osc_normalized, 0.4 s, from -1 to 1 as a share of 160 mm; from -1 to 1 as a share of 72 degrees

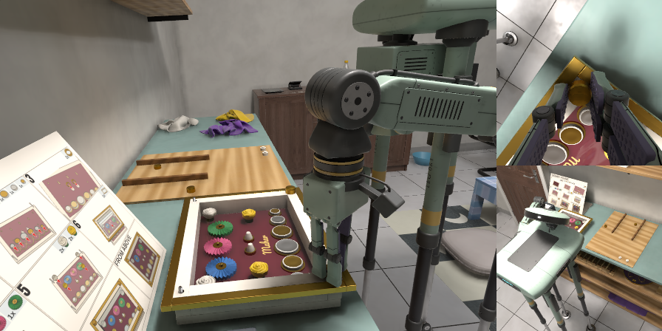R 474 445 74, -1 -1 -100, 80 60 -1, 23. Base. Camera 621 828 383, -7 -93 -35, -99 9 -5

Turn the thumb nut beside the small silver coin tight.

[0.001, 0.003, -0.001, 0.001, -0.002, -0.642, 1.00, 0.000, 0.000, 0.000]
